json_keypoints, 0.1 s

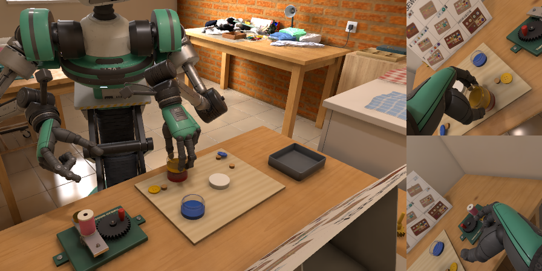R 607 -77 113, 43 80 -42, 83 -53 -16, 47, tips 15 5 124, 15 89 125, 6 44 74, -10 40 66, -22 39 60. L 558 132 58, 0 0 -100, -95 -31 0, 45, tips 15 -17 124, 24 -77 125, 6 -77 125, -10 -42 57, -22 -42 51. Base. Camera 1195 -15 478, -84 28 -47, 30 95 4
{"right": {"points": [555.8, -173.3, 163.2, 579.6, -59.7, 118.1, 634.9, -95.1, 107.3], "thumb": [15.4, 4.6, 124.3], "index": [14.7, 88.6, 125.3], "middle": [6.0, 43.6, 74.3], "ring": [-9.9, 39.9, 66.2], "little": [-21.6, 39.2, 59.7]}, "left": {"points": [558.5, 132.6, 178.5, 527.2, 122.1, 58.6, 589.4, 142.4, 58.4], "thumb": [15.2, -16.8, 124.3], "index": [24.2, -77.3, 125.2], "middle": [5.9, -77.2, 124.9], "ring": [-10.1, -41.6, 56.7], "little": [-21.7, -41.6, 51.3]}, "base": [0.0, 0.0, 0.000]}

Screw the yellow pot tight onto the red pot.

{"right": {"points": [556.6, -172.9, 163.0, 580.5, -59.3, 117.8, 635.8, -94.8, 106.9], "index": [14.5, 89.2, 125.1], "middle": [6.0, 43.4, 74.7], "ring": [-9.8, 40.0, 66.6], "little": [-20.5, 39.2, 59.7]}, "left": {"points": [558.9, 132.5, 172.0, 533.2, 135.2, 52.1, 583.8, 129.5, 51.9], "thumb": [18.1, -51.8, 113.7], "index": [22.0, -58.7, 121.3], "middle": [5.8, -58.6, 119.0], "ring": [-10.5, -41.9, 56.6], "little": [-21.4, -41.7, 50.8]}, "base": [0.0, -0.1, 0.000]}
